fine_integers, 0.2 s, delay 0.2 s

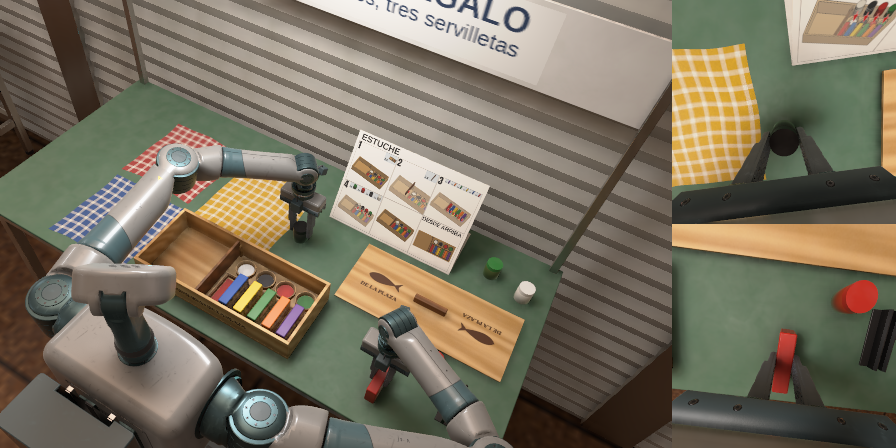R 430 -365 49, 0 0 -100, -3 -100 0, 27. L 737 60 43, 0 0 -100, 0 -100 0, 47. Base. Camera -221 -472 1390, 59 26 -77, 49 -87 8
42961,-36462,4922,-31366,440,26,2744,73691,6036,4266,-31408,-55,68,4685,0,0,0

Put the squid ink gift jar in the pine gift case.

42945,-36481,4814,-31394,431,45,2045,73628,6025,8576,-31418,-59,18,4118,4,6,3
